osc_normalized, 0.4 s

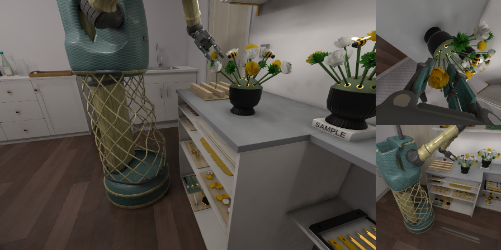R 656 -210 1121, 56 -57 -60, 73 1 68, 33. Base. Camera 723 -1100 1146, -21 89 -40, 97 22 -1

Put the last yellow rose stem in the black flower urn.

[0.072, -0.073, -0.062, -0.004, -0.005, -0.007, 0.43, 0.000, 0.000, 0.000]
